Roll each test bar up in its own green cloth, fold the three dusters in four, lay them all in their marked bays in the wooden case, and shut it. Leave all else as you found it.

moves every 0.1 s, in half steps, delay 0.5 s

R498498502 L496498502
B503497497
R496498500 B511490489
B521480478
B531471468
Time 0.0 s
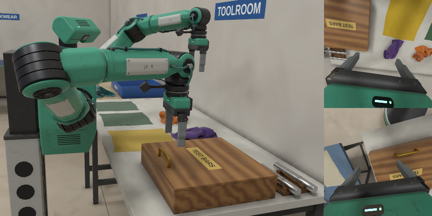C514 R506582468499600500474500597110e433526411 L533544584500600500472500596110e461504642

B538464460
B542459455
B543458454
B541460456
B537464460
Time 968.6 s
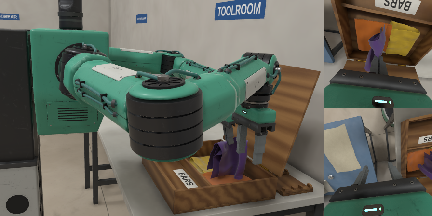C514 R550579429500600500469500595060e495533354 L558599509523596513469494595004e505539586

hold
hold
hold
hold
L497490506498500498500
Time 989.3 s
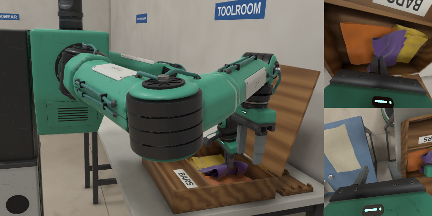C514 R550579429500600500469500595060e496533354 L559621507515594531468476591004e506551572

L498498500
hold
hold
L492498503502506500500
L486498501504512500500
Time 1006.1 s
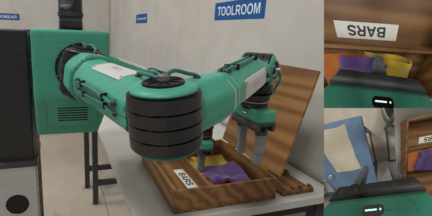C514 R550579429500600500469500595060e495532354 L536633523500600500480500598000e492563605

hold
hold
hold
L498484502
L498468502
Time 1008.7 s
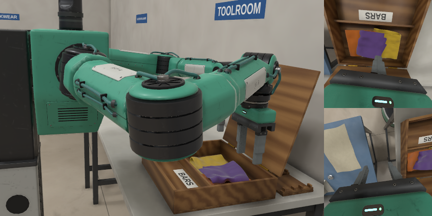C514 R550579429500600500469500595060e495533354 L552594525500600500480500598000e499542602

R494508545500470500500 L479498536500530498500
R494510549500468498500 L479498538500532498506
R494510551500466498500 L477498540500532500500
R493510553500464500504 L478500542502534500506
R493512555500464500500 L478500542502536500500
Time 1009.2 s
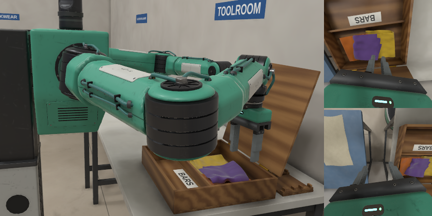C514 R549581438500600500450500586067e501534357 L548594532499600500501500600024e496541608

R493512555500464500500 L476500542500536500506
R493512555500462500500 L476500544500536500500e473496535
R493510557500462500503 L476500546500538500507e471490537
R493512557500462500500 L476498544500538500500e471492535
R493512555500464498500 L476498544500536500506
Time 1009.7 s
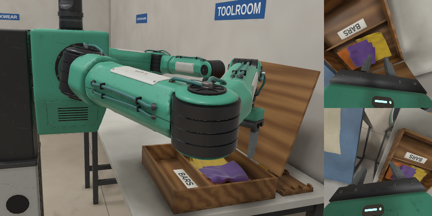C514 R548584451500600500425500566071e511536364 L543594542500600500531500595036e490541618

R495510553500464498500 L476498542500536500500
R493510553500464500504e534504545 L476500542502536500506
R493510553500466500500 L477500540502534500500
R494510551500466500500 L479500540500532500506
R494510547500468500500 L479500538500530502500
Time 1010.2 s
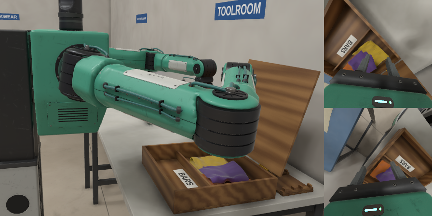C514 R547588466500600500407500537074e521540375 L537594554500600500562500579055e482540628

R494510545500470500504 L481500534500530500506
R494510541500472498500 L483500532500528500500
R495508537500476498500 L483498530500524500506
R495506533500478500500 L484498526500522500500
R497506528500480500503 L486498523502520500506
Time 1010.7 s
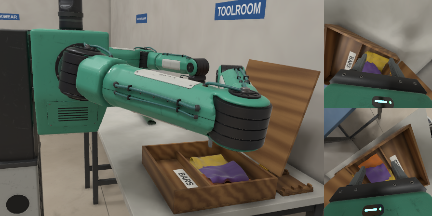C514 R546591480500600500400500505078e530541387 L532595565500600500583500555067e473539636

R496504524500484500500 L489500517502516500500
R496502518502488500500 L491498513500512500500
R497500510502492500500 L493498507
L496498502500502500500
hold
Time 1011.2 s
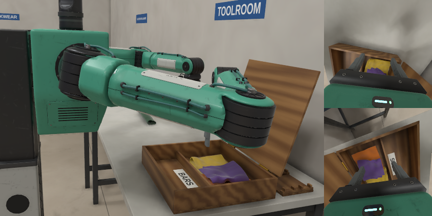C514 R545594490500600500402500481085e535544396 L528595573500600500594500534085e466539642

hold
R498500498
hold
R498500498
R498500496 L498498498
hold
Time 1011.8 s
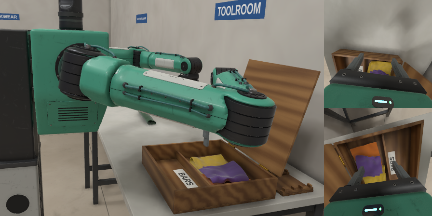C514 R545595493500600500404500473085e537544400 L527595575500600500596500527085e463539644

hold
hold
B500501500
B500505500
B500510500
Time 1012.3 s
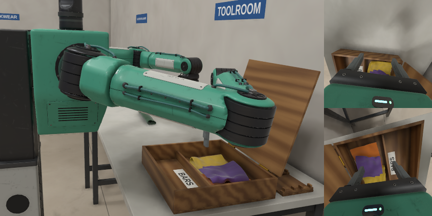C514 R545595493500600500404500473085e537544400 L527595575500600500596500527085e463539644

B500515500
B500521500
B500526500
B500531500
R498498502 B500535500
B500540500
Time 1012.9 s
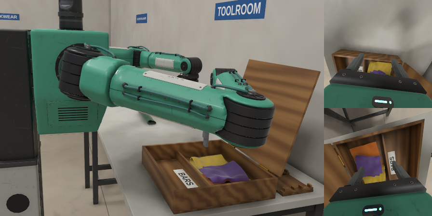C514 R544595494500600501404500473085e536545402 L526595577500600500596500527085e463539646

B500545500
B500549499
B500553499
B500556500
B500560500
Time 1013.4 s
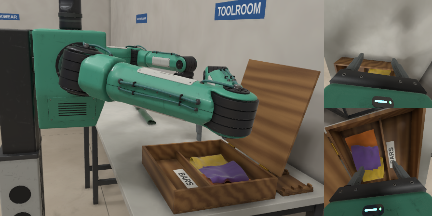C514 R540595508500600501404500473085e532545415 L522595591500600500596500527085e458539660

B500563500
B500566500
B500568500
B500571500
B500573500
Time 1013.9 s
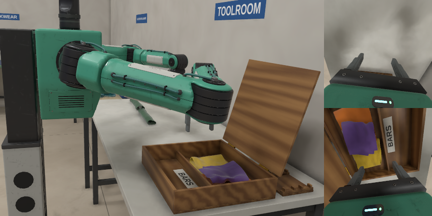C514 R532595534500600501404500473085e523545441 L514595616500600500596500527085e451539685

B500574500
B500574499
B500575499
B500575500
B500575500
